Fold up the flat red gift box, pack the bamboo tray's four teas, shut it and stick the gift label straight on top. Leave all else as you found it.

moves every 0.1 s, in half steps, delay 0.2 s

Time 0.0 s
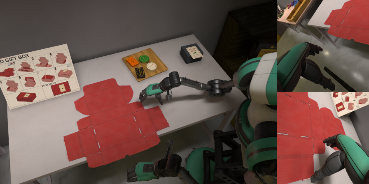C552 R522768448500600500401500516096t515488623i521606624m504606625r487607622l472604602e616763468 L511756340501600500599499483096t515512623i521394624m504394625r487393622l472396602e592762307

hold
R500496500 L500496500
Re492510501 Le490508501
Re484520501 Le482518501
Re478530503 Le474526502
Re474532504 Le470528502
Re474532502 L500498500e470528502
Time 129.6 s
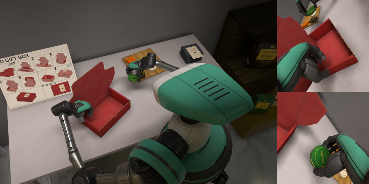C552 R493757480500600501422499563065t515507624i521587625m504587626r488580622l473582609e589746464 L437763416500600500443500418027t514475624i521432625m504431626r487431622l473430609e454736326

R426506415498460502500
R428506416498460502500
R431504418500460502500
R435504424500464500500
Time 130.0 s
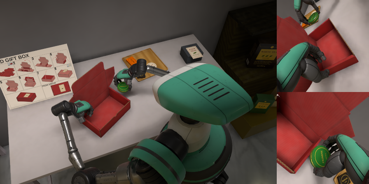C552 R478759463500600501407500538065t515507624i521587625m504587626r488580622l473582609e576748461 L437763416500600500443500418027t514475624i521432625m504431626r487431622l473430609e454736326

R444504435500470502500
R467502462498482502500
R489498485498492502500
hold
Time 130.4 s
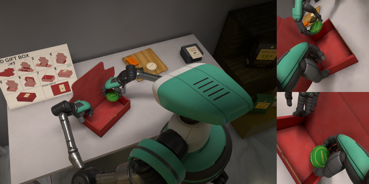C552 R465760449500600501401500514065t515507624i521587625m504587626r488580622l473582609e565748458 L437763416500600500443500418027t514475624i521432625m504431626r487431622l473430609e454736326

hold
hold
R500500500
R500514500
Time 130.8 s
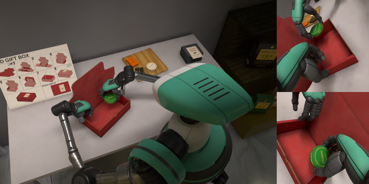C552 R465760448499600501401499513065t515507624i521587625m504587626r488580622l473582609e565748458 L437763416500600500443500418027t514475624i521432625m504431626r487431622l473430609e454736326

R500538498
R502564498e522514495
R502582498
R502584500
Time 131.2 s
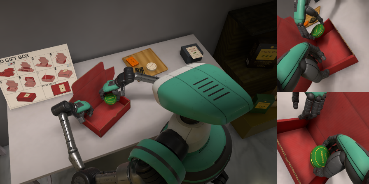C552 R465765448499600501401499513065t515507624i521587625m504587626r488580622l473582609e568750457 L437763416500600500443500418027t514475624i521432625m504431626r487431622l473430609e454736326

R502576498
R502560500
R502544500
R500530500
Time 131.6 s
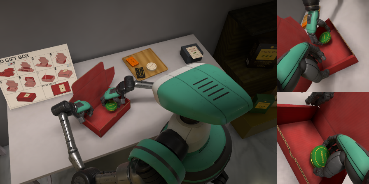C552 R465781447500600500401500513065t515507624i521587625m504587626r488580622l473582609e572753455 L437763416500600500443500418027t514475624i521432625m504431626r487431622l473430609e454736326

R500522500
R500514500
R500506500
hold
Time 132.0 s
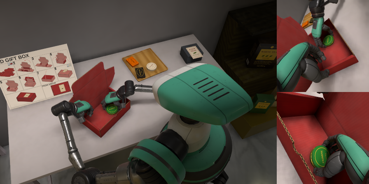C552 R465787448499600501401499513065t515507624i521587625m504587626r488580622l473582609e573754454 L437763416500600500443500418027t514475624i521432625m504431626r487431622l473430609e454736326

hold
Rt500509500i500494500m500496499
Rt500503500i500498500m500499500
Rt500499500i500501500m500501500r500501500l500501500
Rt500499500i500501500m500502500r500502500l500502500
Rt500498500i500502500m500502500r500503500l500503500
Rt500498500i500503500m500503500r500503500l500503500
Rt500494500i500506500m500507500r500507500l500506500
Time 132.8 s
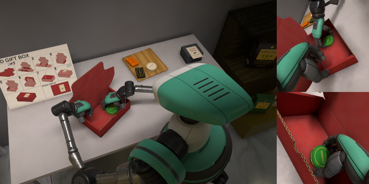C552 R464787448499600501401499513069t515505624i521589625m504588625r488583622l473585609e573754454 L437763416500600500443500418027t514475624i521432625m504431626r487431622l473430609e454736326

Rt500489500i500508500m500512500r500515500l500510498
Rt500489499m500512500r500513500
Rt500495500m500510500l500506497
R502498500t500501500m500506500
R502470500
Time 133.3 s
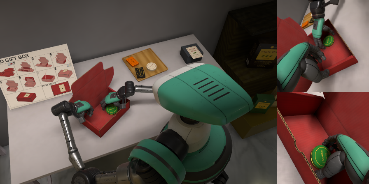C552 R465788448499600501401499513088t515494624i521597625m504598625r488597622l473595607e573754454 L437763416500600500443500418027t514475624i521432625m504431626r487431622l473430609e454736326

R500434500m500499500
R498402500t500503501i500498501
R500392504t500508502i500494501m500496501r500495500l499500500
R515404521500496500500t500504500i500495500m500495500r500496500l499496502
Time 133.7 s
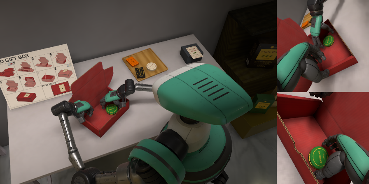C552 R465779448499600501401499513088t515496624i521597625m504602625r488598622l473594607e571752456 L437763416500600500443500418027t514475624i521432625m504431626r487431622l473430609e454736326

R535430544500490498500t500506499m500490500r500496500
R554472567500486498500t500504499i500498500m500490500r500496500
R565504582500482500500t500501499i500496500m500495500r500496500
R570522590500482500500t499500500i500499500m500499500r500496500
